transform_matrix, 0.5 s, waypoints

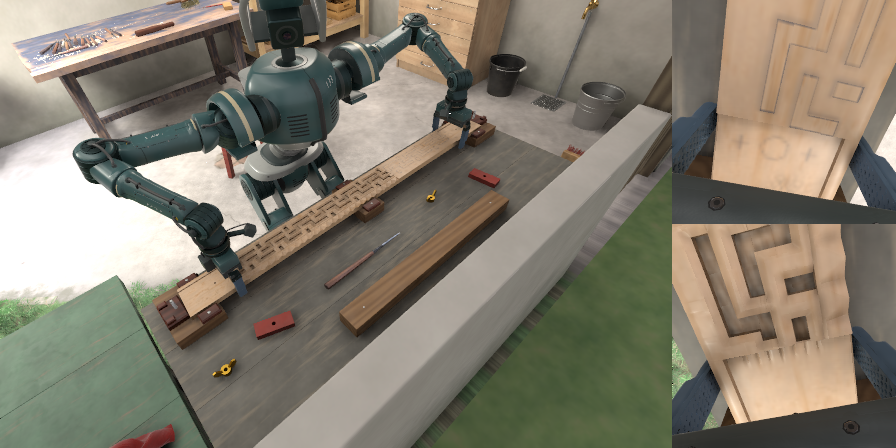R 293 -431 835, -1 0 -100, 100 1 -1, 102. L 290 439 835, -1 -1 -100, -100 0 1, 104. Base. Camera 899 -539 1576, -55 41 -73, 65 76 -6
right matrix: -0.007 1.000 -0.010 0.293 1.000 0.007 0.004 -0.431 0.004 -0.010 -1.000 0.835; gripper: 0.102
left matrix: 0.002 -1.000 -0.008 0.290 -1.000 -0.002 -0.007 0.439 0.007 0.008 -1.000 0.835; gripper: 0.104
base: 0.000 0.000 0.000

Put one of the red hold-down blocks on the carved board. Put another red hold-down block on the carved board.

right matrix: -0.010 1.000 -0.011 0.294 1.000 0.010 0.005 -0.433 0.005 -0.011 -1.000 0.839; gripper: 0.110
left matrix: 0.002 -1.000 -0.010 0.290 -1.000 -0.002 -0.007 0.441 0.007 0.010 -1.000 0.850; gripper: 0.110
